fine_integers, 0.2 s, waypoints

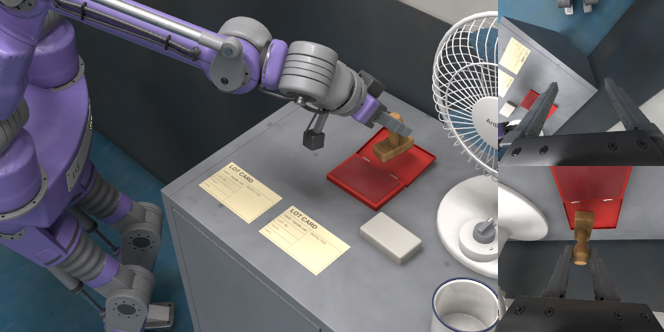R 641 -230 108, 56 37 -74, -55 84 0, 27. L 414 -4 250, 0 0 -100, 0 100 0, 80. Camera 523 -1162 940, -9 71 -70, 100 5 -9
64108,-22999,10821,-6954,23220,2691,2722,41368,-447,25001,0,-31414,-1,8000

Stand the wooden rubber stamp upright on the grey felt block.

64000,-24822,11521,-4990,23632,1934,7,41377,-443,25003,-1,-31416,0,8000
